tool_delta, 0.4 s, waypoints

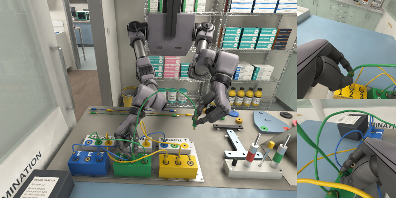R -58 451 422, 29 70 -66, -95 17 -25, 1, tips 12 33 124, 21 52 125, 5 45 63, -12 43 56, -28 40 51. L 157 316 439, -69 70 -16, -35 -13 93, 0, tips 13 -35 125, 21 -57 126, 5 -45 63, -12 -43 56, -28 -40 51. Base. Camera 537, 0 48 88, 100 -1 0

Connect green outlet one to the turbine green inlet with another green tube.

R502498497500498500503t503496500i501511500m500498509r500498509l501498508 L499500499500500500499t503490497i499509497m500500501r500501500l500501500 B499500500
